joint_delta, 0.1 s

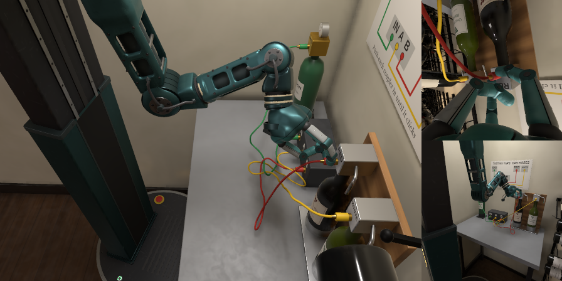R joints -18 7 111 -43 -107 -14, 535 -8 1059, 81 -27 -52, 57 61 56, 23, tips 0 29 106, 14 8 149, -12 7 148. Torso joints 829. Base. Camera 458 -485 1636, -23 61 -76, 95 33 -3

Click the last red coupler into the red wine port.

R500497505500498500485t500500498i486492491m513493493 B500500500
